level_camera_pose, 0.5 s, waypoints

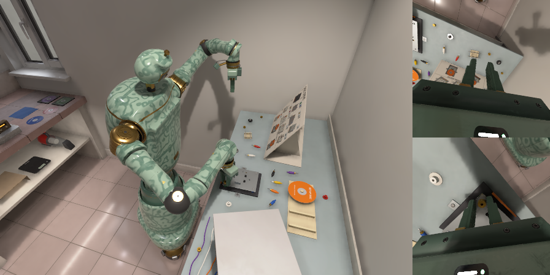R 49 817 671, 0 100 0, -64 0 77, 23. L 113 547 1083, 1 100 0, 14 0 99, 21. Base. Camera 857, -3 63 78, 100 5 0
R512704418500600500436500577023 L528637521501600500514500599021 B500500500

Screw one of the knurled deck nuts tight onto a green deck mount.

R512704418500600500403500477023
